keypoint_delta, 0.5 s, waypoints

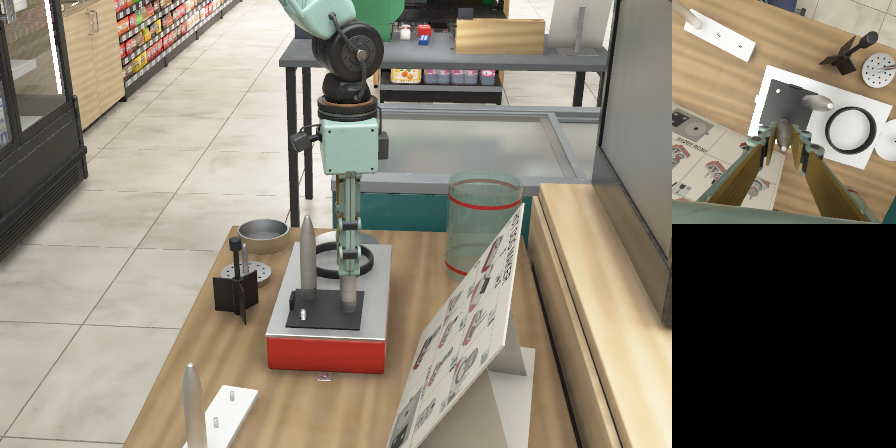R 15 603 1202, 0 100 0, -7 0 100, 26. Camera 774, 0 41 91, 100 1 0

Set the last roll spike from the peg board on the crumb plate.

R500491500500501488500501512
